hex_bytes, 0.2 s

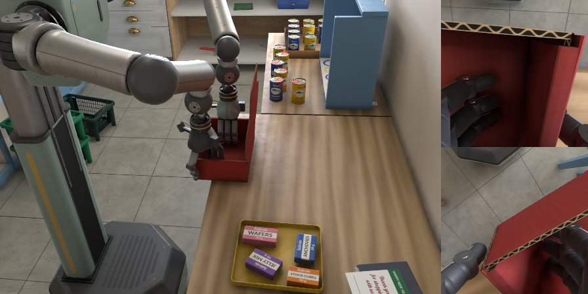R -89 804 1014, 0 100 -1, 61 1 79, 58, tips 0 -39 145, 23 36 146, 0 37 147, -23 42 146. L -10 823 1211, -1 100 -3, 15 3 99, 34, tips 0 29 145, 23 -28 145, 0 -23 145, -23 -23 145. Base. Camera 1642, -3 58 81, 100 5 0

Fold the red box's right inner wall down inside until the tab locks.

7607E08047D27FA4259B380082B8008007D18018007D080080080C80D800800800800800800C18800800800800800800800800800800800800800800800
